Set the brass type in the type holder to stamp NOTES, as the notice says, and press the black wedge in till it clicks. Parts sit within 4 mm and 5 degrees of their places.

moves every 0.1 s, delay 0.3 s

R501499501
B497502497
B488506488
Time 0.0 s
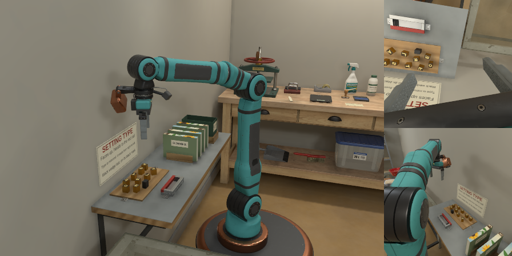C519 R456610545500600500504500400110

B477512475
B466518464
B457523455
B450527447
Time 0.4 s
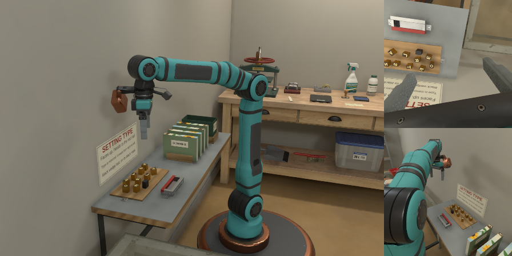C519 R457610546500600500502500400110

B446530442
B444532440
B445531441
B449529445
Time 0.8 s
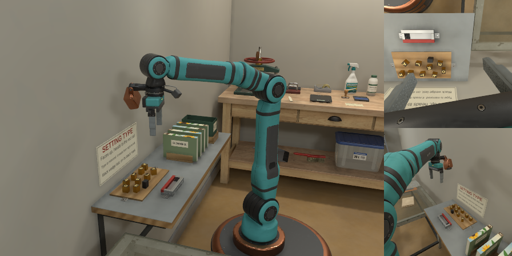C519 R465610553500600500490500401110

B455525451
B462520460
B471515470
B483509482
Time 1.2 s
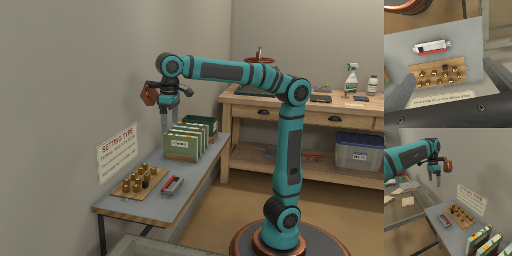C519 R478610561500600500473500404110

hold
hold
hold
hold
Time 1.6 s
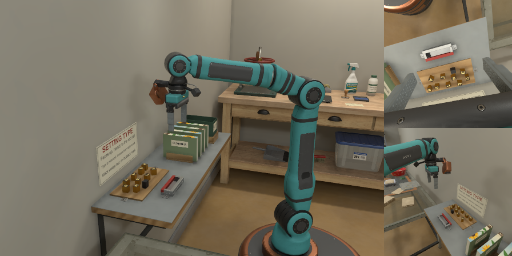C519 R485610564500600500464500407110

hold
hold
hold
R500499503500500501460
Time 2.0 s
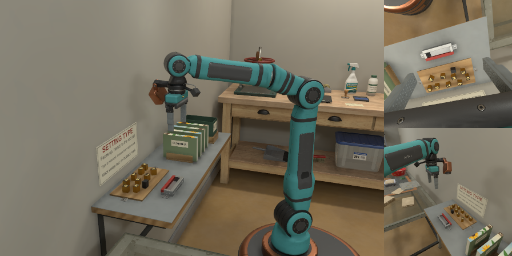C519 R485610565500600500464500407110

R496499506501500503460
R488503516503500507460
R478508527505500512460
R468520539507500518470
R460532546508500522500
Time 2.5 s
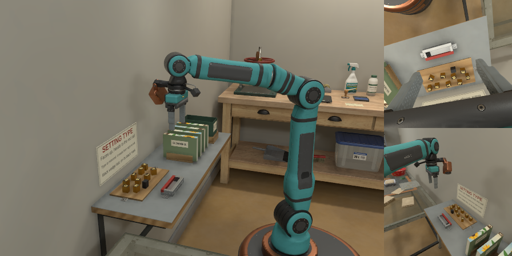C519 R484610565499600501464500407078

R457547550509500524500
R457557551509500524500
R458565550509500524500
R459569548509499524500
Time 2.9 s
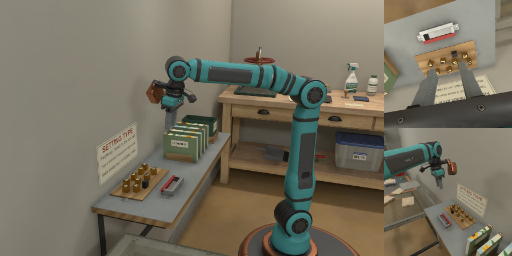C519 R475615576483598507463500407037

R459572547509499523500
R460573547508500523500
R462572545508500522500
R466568540507500520500
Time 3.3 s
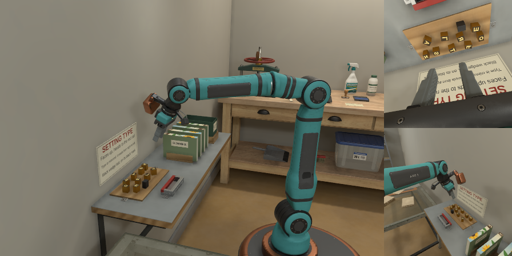C519 R461635592459590516463500407037

R474558531506499516500
R483546521504499511500
R491531512
R497517505501500503500
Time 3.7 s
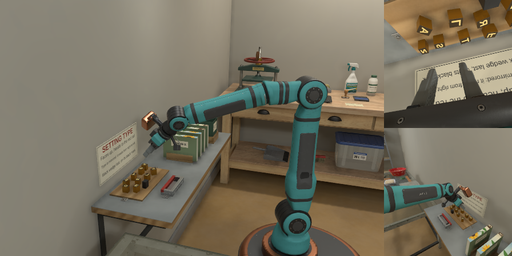C519 R448659607439576524463500407037

hold
hold
R500500500
hold
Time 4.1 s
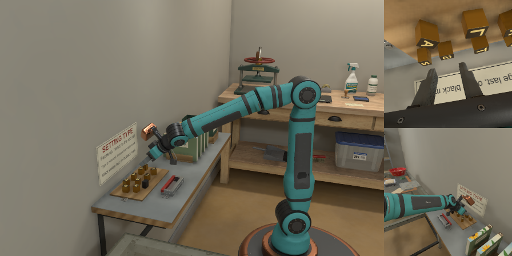C519 R443671612432569526464500407037

hold
hold
hold
hold
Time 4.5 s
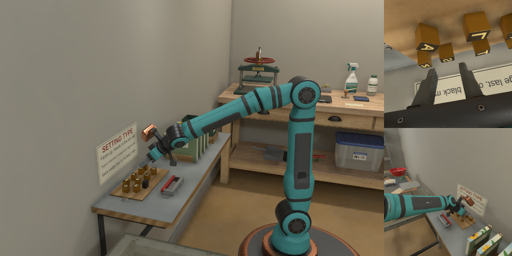C519 R443672612432568526464500407037

R502498501
hold
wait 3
R498502501
R495506502500501501500
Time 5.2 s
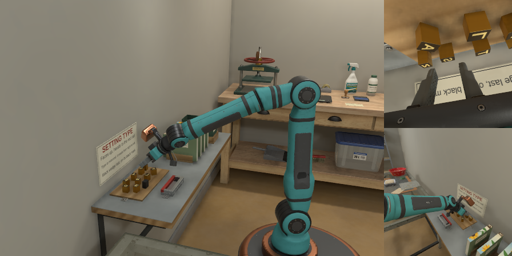C519 R443672612432568526464500407037

R492511502500502501500
R491514502500503500500
R492513502
R495511502500502500500
R498507501
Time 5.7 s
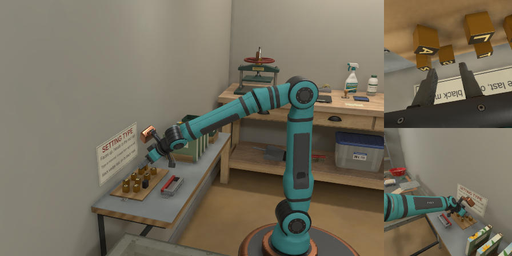C519 R441675613432568527463500407037

R500504501500500501463
hold
R501500500500500500500
hold
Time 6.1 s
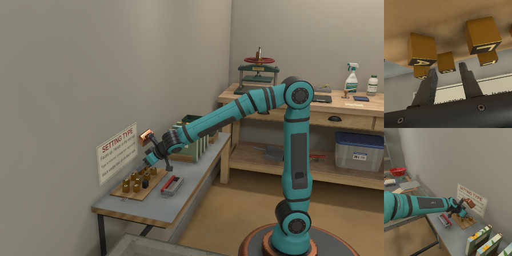C519 R439679613433568529461500408037

R501499500
R501496500
R501491500500499500500
R504484497500496500500
R508479492500491501500
R512479487500485500500
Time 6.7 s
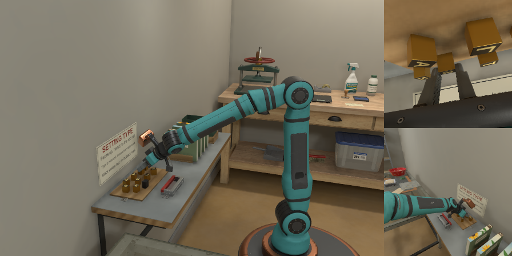C519 R439679613433568529461500408025

R516481483500481500500
R517485482499479500500
R517488481499478501500
R517491481499478501500
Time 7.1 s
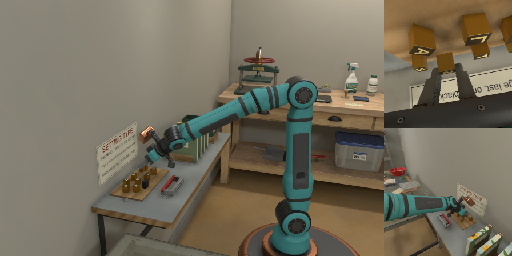C519 R441674611431568523468500405025

R517493481500478501500
R517495480500478500500
R518496478500476500500
R521498475500473500500
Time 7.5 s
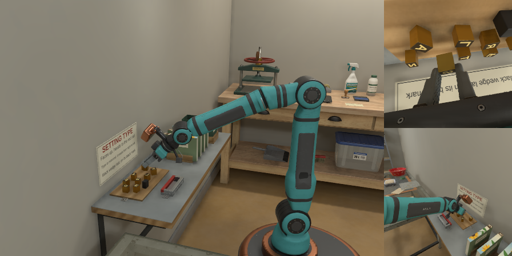C519 R446670605427568506492500400025

R524497471500468501500
R528497467499462501500
R534497459499454501500
R539498453499447501500
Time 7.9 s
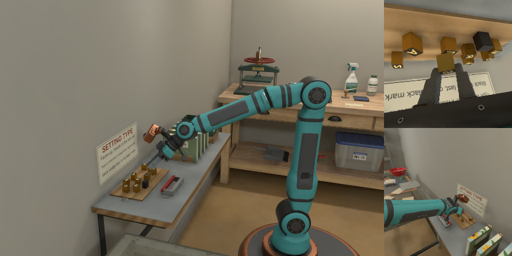C519 R452669598429569487518500402025

R543500448499442500500
R543501450499443500500
R535502461499455500500
R525502474499469499500
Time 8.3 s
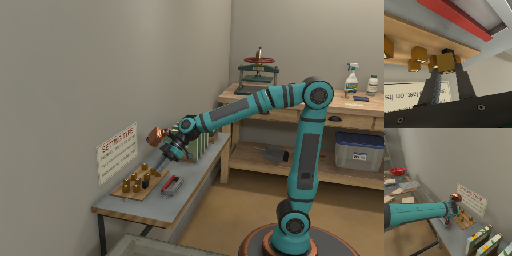C519 R460669588439569461554500416025

R514500486499483499500
hold
hold
hold
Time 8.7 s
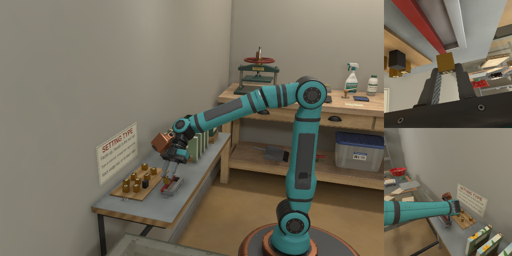C519 R473670572471568433592501461025

hold
R501501501
R501503501
R502508502
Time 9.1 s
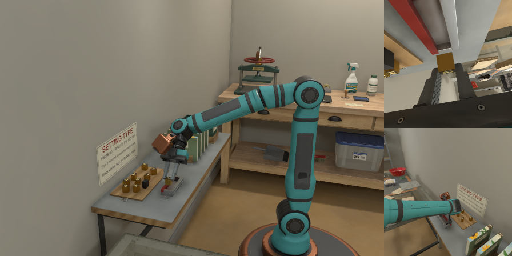C519 R474670571477568431595500468025

R502512502
R502515501
R501516500
R501513499
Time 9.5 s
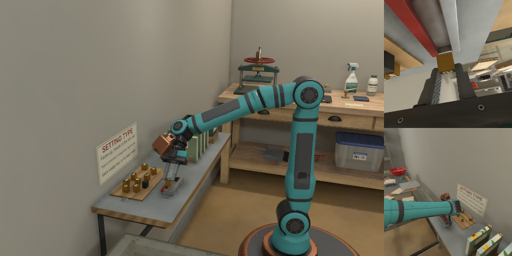C519 R474671571477568431595500468025

R501509498
R500504497
hold
hold
